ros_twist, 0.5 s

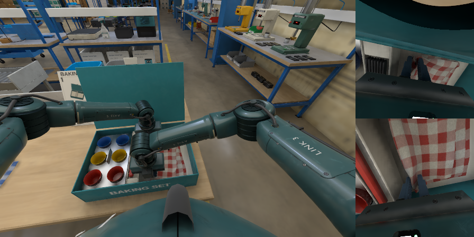R 348 104 37, 7 1 -100, 12 -99 0, 17. L 509 126 34, 6 0 -100, 14 -99 1, 16. Base. Head 0 43. Camera 112 1 557, 73 0 -68, 0 -100 0

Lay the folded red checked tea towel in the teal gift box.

right_twist: {linear: {x: -0.002, y: 0.005, z: 0.108}, angular: {x: 0.00, y: 0.02, z: 0.01}}
right_gripper: {position: 0.026}
left_twist: {linear: {x: -0.003, y: 0.005, z: 0.107}, angular: {x: 0.01, y: 0.02, z: 0.00}}
left_gripper: {position: 0.026}
cmd_vel: {linear: {x: 0.000, y: 0.000}, angular: {z: 0.000}}
head: {pan: 0.00, tilt: 0.00}
